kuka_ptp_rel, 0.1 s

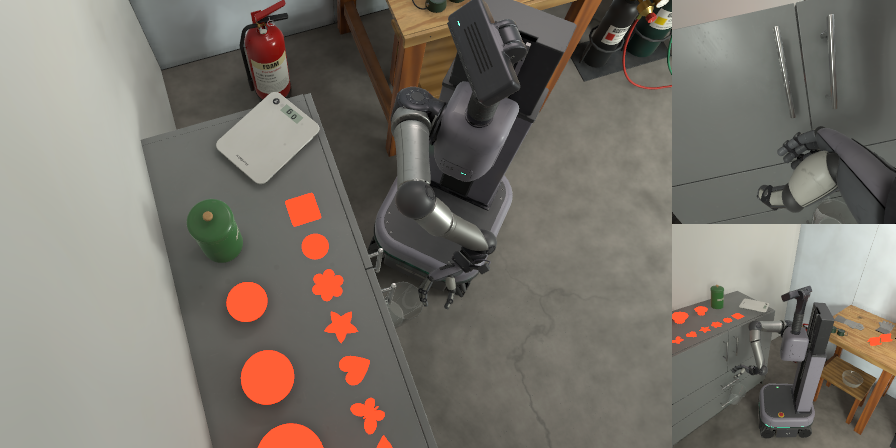R joints 108 -19 50 107 59 101 44, 440 104 625, 83 28 -49, 32 -95 2, 42, tips 13 12 104, 18 67 105, 3 67 105, -10 67 102. Torso joints 475. Camera 907 68 2238, -32 -18 -93, -46 89 -1

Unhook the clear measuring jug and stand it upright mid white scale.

PTP_REL {A1 -3.62, A2 -0.61, A3 -1.80, A4 -2.12, A5 1.63, A6 1.58, A7 2.99}
GRIP(42.1)
